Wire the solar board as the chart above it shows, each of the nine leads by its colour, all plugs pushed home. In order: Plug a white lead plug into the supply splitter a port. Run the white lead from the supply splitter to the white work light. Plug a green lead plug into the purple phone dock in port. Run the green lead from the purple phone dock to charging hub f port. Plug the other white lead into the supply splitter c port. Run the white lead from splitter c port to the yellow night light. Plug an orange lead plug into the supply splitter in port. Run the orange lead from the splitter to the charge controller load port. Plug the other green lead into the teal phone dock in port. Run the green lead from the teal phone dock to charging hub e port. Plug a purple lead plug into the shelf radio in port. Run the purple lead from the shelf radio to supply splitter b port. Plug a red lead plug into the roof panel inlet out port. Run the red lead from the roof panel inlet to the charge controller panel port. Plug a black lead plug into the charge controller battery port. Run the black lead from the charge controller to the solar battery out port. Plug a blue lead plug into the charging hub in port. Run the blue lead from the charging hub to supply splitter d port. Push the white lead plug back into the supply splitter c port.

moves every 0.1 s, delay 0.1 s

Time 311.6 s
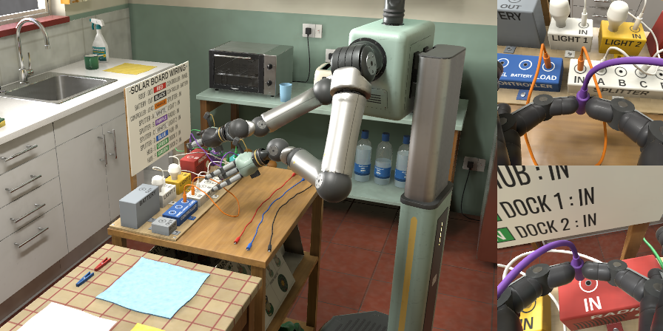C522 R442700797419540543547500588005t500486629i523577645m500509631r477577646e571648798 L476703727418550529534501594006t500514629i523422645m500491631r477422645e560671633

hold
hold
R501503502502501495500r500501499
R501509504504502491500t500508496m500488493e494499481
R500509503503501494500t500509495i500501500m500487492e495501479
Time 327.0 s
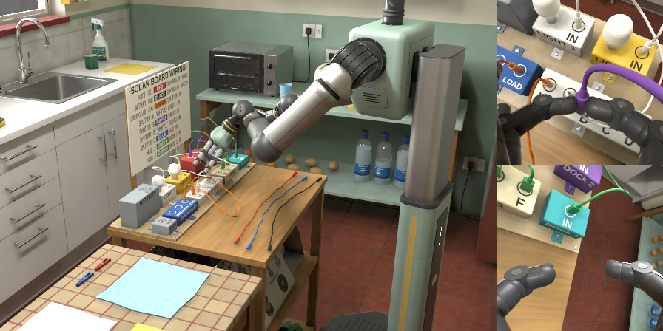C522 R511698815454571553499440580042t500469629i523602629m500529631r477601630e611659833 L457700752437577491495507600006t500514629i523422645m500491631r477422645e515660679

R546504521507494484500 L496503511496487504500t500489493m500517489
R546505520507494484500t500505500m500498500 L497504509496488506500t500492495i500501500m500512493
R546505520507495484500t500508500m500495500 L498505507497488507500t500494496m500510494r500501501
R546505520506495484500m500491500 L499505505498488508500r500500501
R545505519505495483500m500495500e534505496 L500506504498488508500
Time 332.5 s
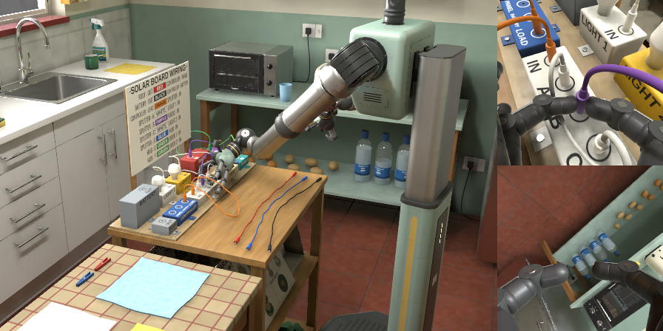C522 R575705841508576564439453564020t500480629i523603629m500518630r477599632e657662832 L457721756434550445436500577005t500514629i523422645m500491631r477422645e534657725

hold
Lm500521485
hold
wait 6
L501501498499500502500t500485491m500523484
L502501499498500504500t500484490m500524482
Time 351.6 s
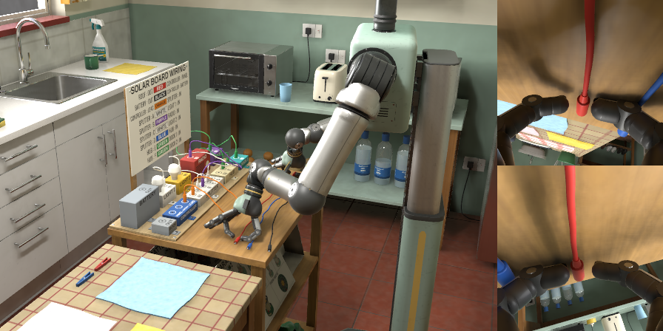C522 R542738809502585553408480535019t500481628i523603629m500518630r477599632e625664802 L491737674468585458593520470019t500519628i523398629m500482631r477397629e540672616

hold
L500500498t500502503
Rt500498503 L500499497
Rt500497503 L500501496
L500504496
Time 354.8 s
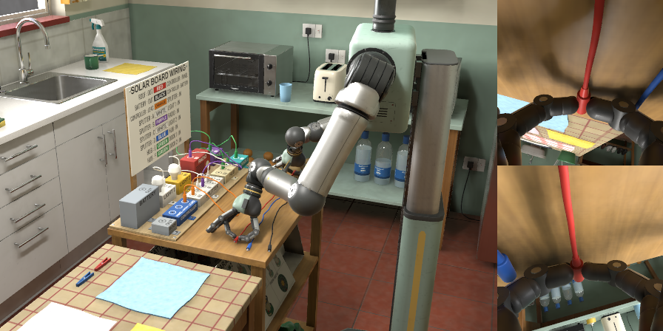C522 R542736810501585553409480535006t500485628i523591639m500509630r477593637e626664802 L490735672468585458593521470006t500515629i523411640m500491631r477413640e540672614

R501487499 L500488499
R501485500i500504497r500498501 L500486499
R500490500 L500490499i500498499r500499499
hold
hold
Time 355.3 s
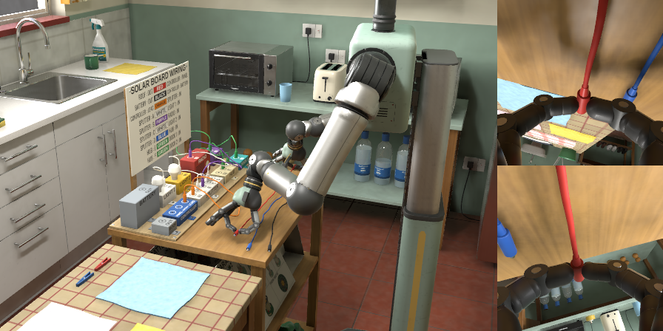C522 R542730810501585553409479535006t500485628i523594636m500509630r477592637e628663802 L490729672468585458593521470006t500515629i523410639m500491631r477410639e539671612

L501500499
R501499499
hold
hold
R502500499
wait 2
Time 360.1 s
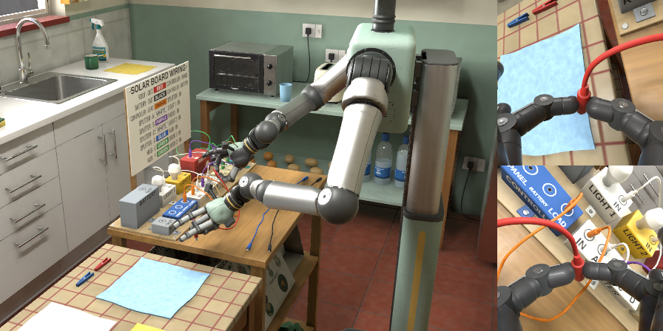C522 R470703725427568510464450579005t500486629i523578645m500509631r477577645e558654796 L459718651427568506547544577006t500515629i523423645m500491631r477422645e556659579

R467501466487498507500 L490488483512496504500
R467503465486498507500 L490488483513496504500
R468504466486498507500e486503474 L492487483512497504500
R468506466485498507500e487504471 L492486483512497503500
R469508467484499506500e490506468 L493485484513497503500
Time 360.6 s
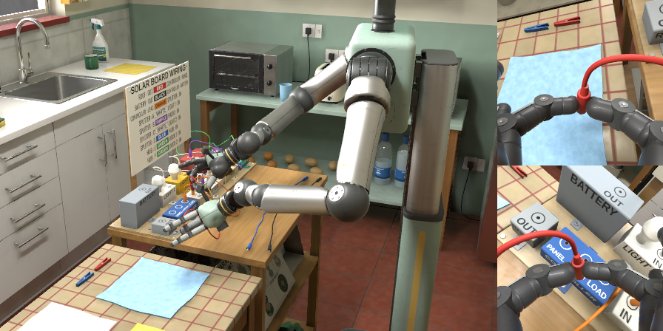C522 R450704705419558492466466588005t500486629i523578645m500509631r477577645e547653784 L454712642422560516539527588006t500515629i523423645m500491631r477422645e561653572

R471511468483500506500e493509464 L494485484513498503500
R474513471482501506500t500513492m500479485e496510463 L495486484513498502500
R479514476483501505500 L496486485512499501500
R486513483486502503500 L498489489510499501500
R492511491489502501500 L499492493507499501500
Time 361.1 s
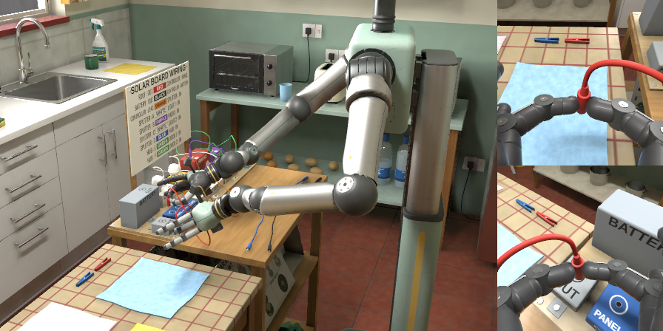C522 R434710688414545476469490594005t500486629i523578645m500509631r477577645e543657765 L450705633419552527535506594006t500515629i523423645m500491631r477422645e564645564

R498507497494501501500 L500495497504500500500
Rt500512493i500499500m500481488
Rt500508495i500498500m500486492r500499501
Rt500507496i500499500m500489494
hold
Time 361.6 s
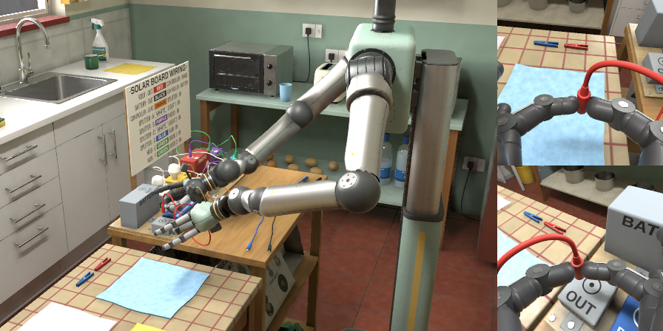C522 R432713685413541473470500595005t500486630i523577645m500509631r477577645e544659759 L449703632419550530534499594006t500515629i523423645m500491631r477422645e565643563

Ri500501500r500501500
hold
R502499502 L502498502
hold
L501499501
hold
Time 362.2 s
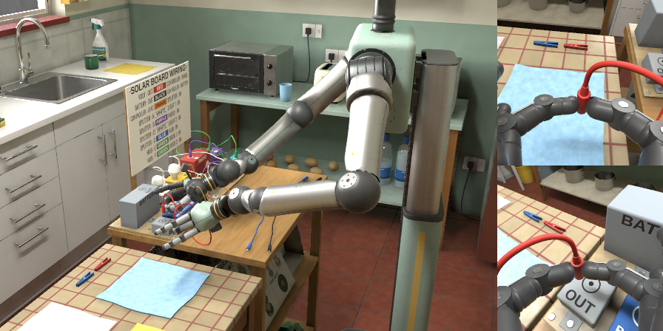C522 R432713685413541473470500595005t500486630i523577645m500509632r477578645e545659759 L449703632419550530534500594006t500515629i523423645m500491631r477422645e565643563

hold
R498505507500498497500t500508495m500487492
R496510512501497495500
R496511510t500509495m500486491
R498509502500499499500m500487492
R500504500
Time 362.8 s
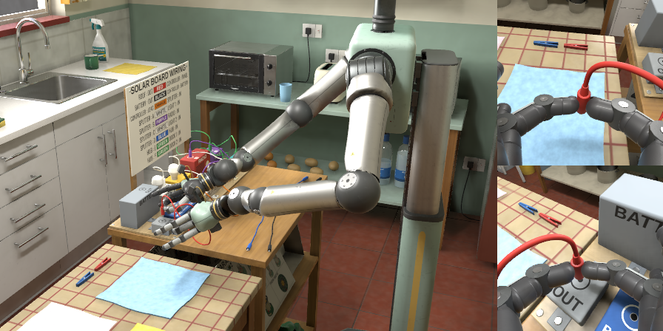C522 R430717689415545471468500595005t500486630i523577645m500509632r477578645e544659760 L449703632419550530534500594006t500515629i523423645m500491631r477422645e565643563

R501500500
hold
hold
hold
hold
R501501500
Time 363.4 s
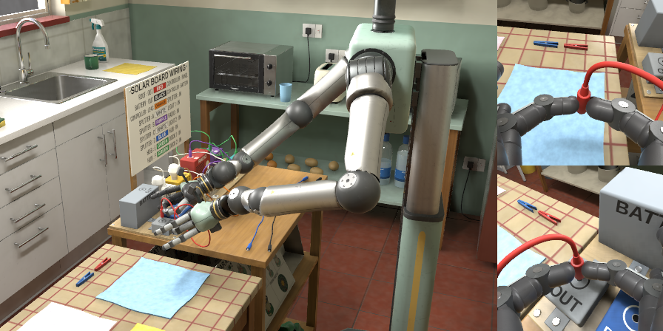C522 R430719688416545471468500595005t500486630i523577645m500509632r477578645e544659759 L449703632419550530534500594006t500515629i523423645m500491631r477422645e565643563

R501503499499501500500
R501503500
R501502501
R501503501
R502503501
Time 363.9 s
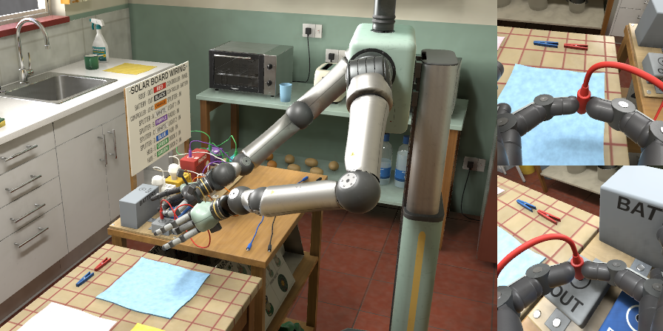C522 R430720688415545471468501595005t500486630i523577645m500509632r477578645e544659757 L449703632419550530534500594006t500515629i523423645m500491631r477422645e565643563

R502503501t500510494m500485490
R502502501500500500500t500511493m500482488
Rt500513492m500480487
Rt500514491m500478485
R502502501500500500500t500516489m500476481
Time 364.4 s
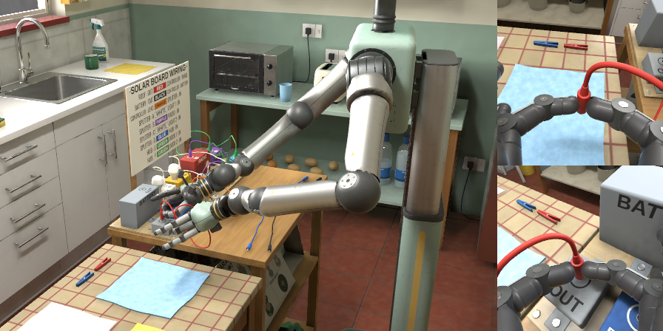C522 R430721688415544471468501595005t500486630i523577645m500509632r477578645e544659756 L449703632419550530534500594006t500515629i523423645m500491631r477422645e565643563

R502501501499500501500
R502501501498501501500m500475481
R502501501498501501500
R503503501e504504494
R502504501
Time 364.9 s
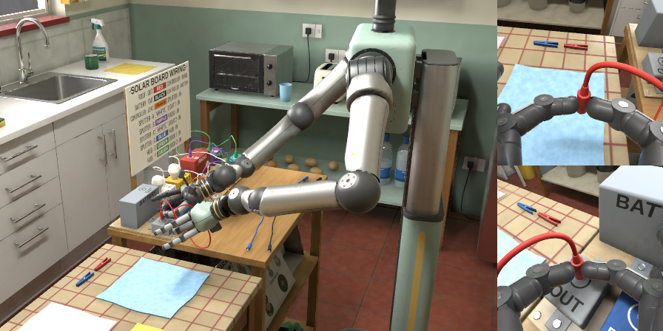C522 R430721688414542471469503595005t500486630i523577645m500509632r477578645e545660756 L449703632419550530534500594006t500515629i523423645m500491631r477422645e565643563

R502505501
R502506501
R502505501
hold
hold
R502502501t500515490m500477484
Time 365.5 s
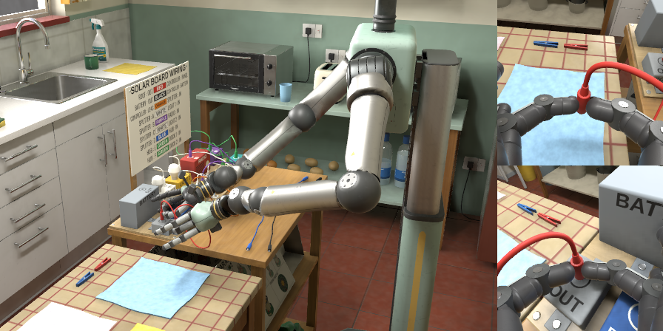C522 R430721688414542471469503595005t500486630i523577645m500509632r477578645e546661755 L449703632419550530534500594006t500515629i523423645m500491631r477422645e565643563

R501499501t500514491m500479485r500501499
Rt500511493i500507497m500485489r500503498
Rt500503497i500514492m500497496r500512493
R502499501t500498499i500522486m500505499r500519489
Rt500497499i500518488m500507499r500517489
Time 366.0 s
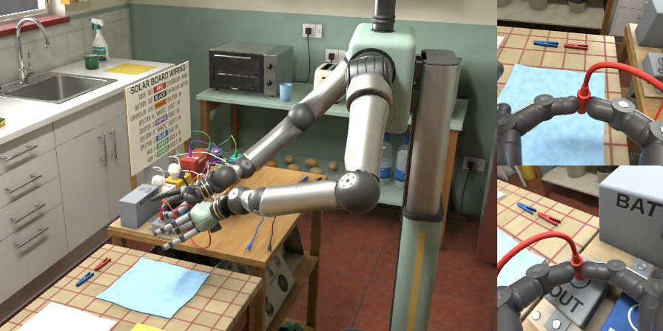C522 R430721688414542471469503595005t500486630i523583643m500509631r477581643e546661755 L449703632419550530534500594006t500515629i523423645m500491631r477422645e565643563

Ri500513490m500507500r500513491
Rm500504500
Rm500501500
R501498500i500504497r500504496
R501496500i500504496r500504497
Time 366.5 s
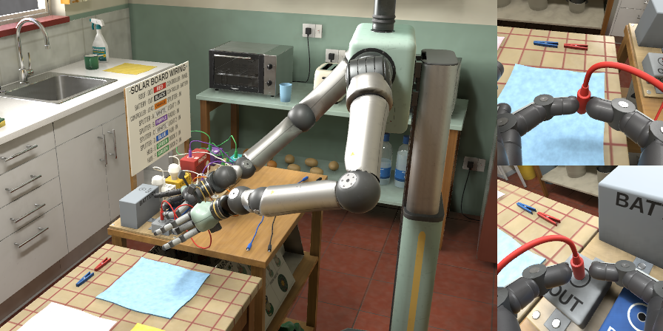C522 R430721688414542471469503595014t500483629i523599632m500516630r477599632e546661755 L449703632419550530534500594006t500515629i523423645m500491631r477422645e565643563

R500494500500500501500
R498494499i500501499
R497496498499500501500
hold
hold
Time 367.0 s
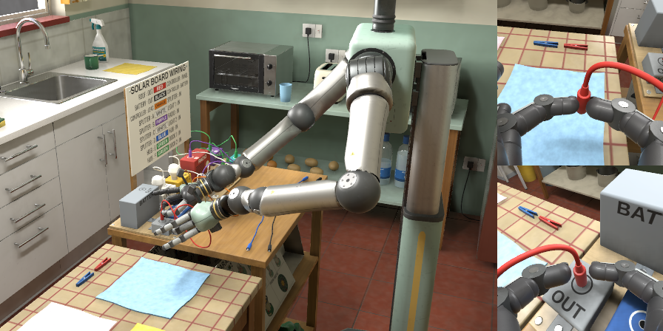C522 R428719687414541471469503595015t500483629i523603629m500515630r477602629e545660754 L449703632419550530534500594006t500515629i523423645m500491631r477422645e565643563

hold
hold
hold
hold
R500499500
R499499500t500502500m500499500
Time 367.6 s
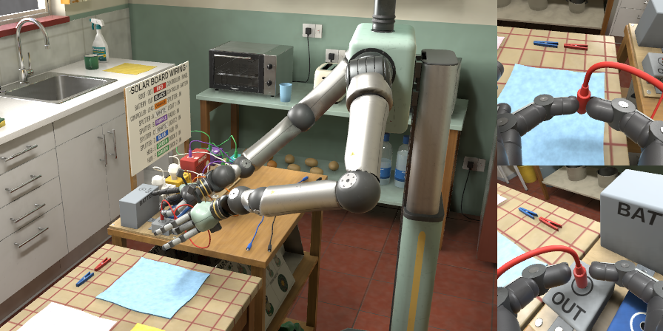C522 R428720687414541471469503595015t500483629i523603629m500515630r477603629e545660754 L449703632419550530534500594006t500515629i523423645m500491631r477422645e565643563

Rt500505500m500495500
R499498501
Rt500504500m500495500
Rt500499500m500499500
Rt500503498i500497503m500494497r500498502
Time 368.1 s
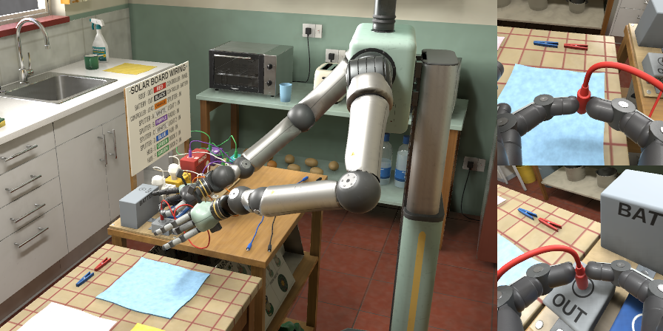C522 R428720687413541471470503595008t500487629i523603628m500512631r477603629e545660753 L449703632419550530534500594006t500515629i523423645m500491631r477422645e565643563

Rt500507496i500494505m500488493r500494505
Rt500510494m500485491
R500499501i500494505r500494505
R500501501i500494505m500486492r500494505
R500502501i500494505r500494505
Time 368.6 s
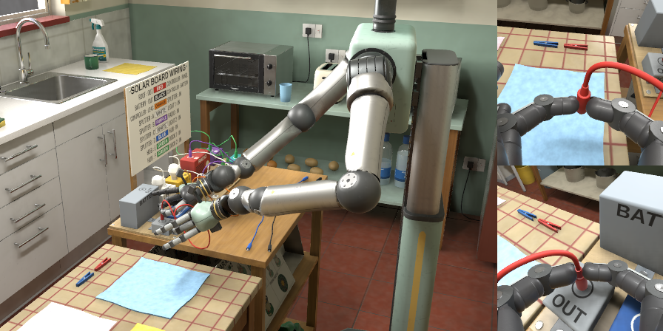C522 R428719687413541472471503596004t500488628i523601631m500509630r477597634e545660753 L449703632419550530534500594006t500515629i523423645m500491631r477422645e565643563

R501505501r500493505
R501507501t500509495i500494505
R501507501i500494505
Ri500494505r500497502
Ri500494505r500496502
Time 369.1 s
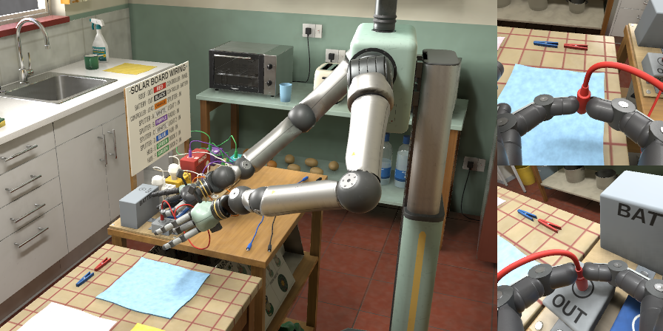C522 R428720687413540472470503595003t500488628i523598633m500509630r477589640e545660752 L449703632419550530534500594006t500515629i523423645m500491631r477422645e565643563

R502506502i500492506
hold
Ri500493505r500496502
hold
R501506501r500496502
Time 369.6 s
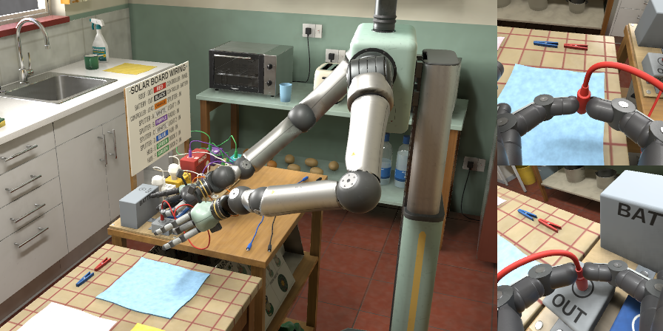C522 R428720687413540471470503595003t500488628i523593637m500509630r477584642e545660752 L449703632419550530534500594006t500515629i523423645m500491631r477422645e564643563

R500507501
R500508502r500497501
R501510502
R501512503r500497501
R502513503
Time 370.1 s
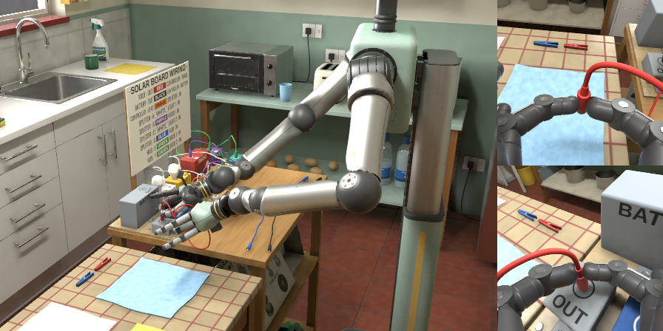C522 R428721687413540471470503595003t500489628i523590639m500509630r477579645e545660751 L449703632419550530534500594006t500515629i523423645m500491631r477422645e564643563

R502511503
R503512504
R503513504
hold
hold
R502506502t500510494m500482489
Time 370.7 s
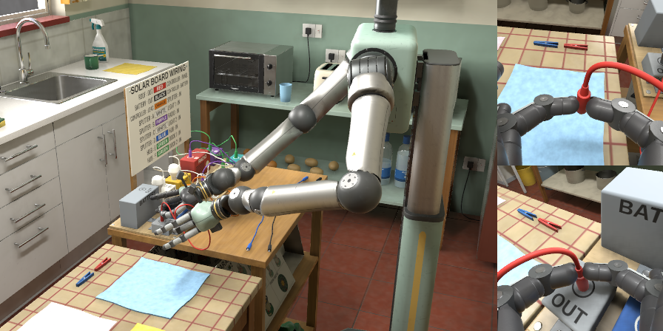C522 R428721687413539471470503595003t500489628i523590639m500509630r477578645e545660750 L450703632419550530534500594006t500515629i523423645m500491631r477422645e564644563

R501500501i500499500
R501499501t500507496i500501499m500488492r500506497
Rt500499499i500504497m500498497r500517491
Rt500494501i500510493m500506500r500518489
R501500501t500493502m500508501r500515490
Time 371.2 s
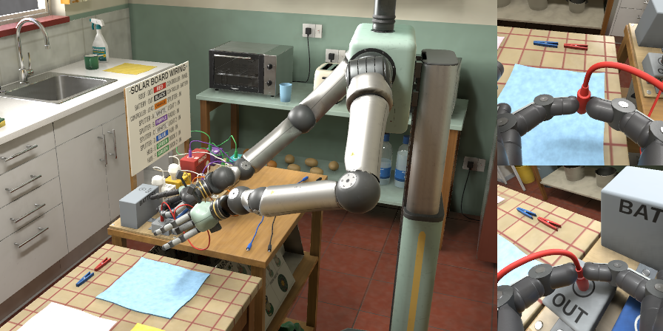C522 R428721687413541472470503595004t500488628i523591638m500510630r477589640e546661752 L449703632419550530534500594006t500515629i523423645m500491631r477422645e565643563

Rt500493502i500510492m500508502
Rt500496501i500507494m500505501r500506495
Ri500507493m500501500r500505496
R502498502i500506494r500505496
R508494503t500496500i500505494m500503500
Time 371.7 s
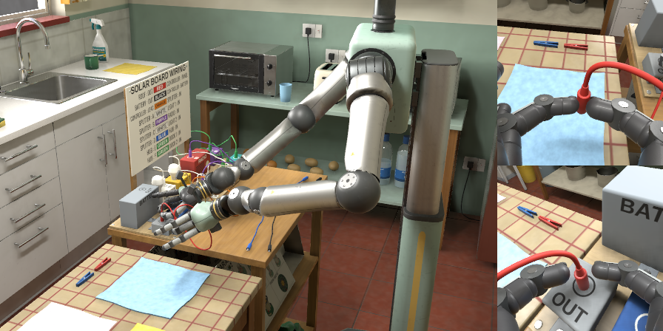C522 R428721687414541471470503595018t500482629i523602630m500518631r477598634e546661752 L449703632419550530534500594006t500515629i523423645m500491631r477422645e565643563

R514490505t500493500i500504496m500506500r500504496e503502520
R518485506501500497500t500490500i500502498m500510500
R520480507502500494500t500490501i500501499m500509500
R522474507503500492500
R521469508503499492500i500502498r500502498e502494528
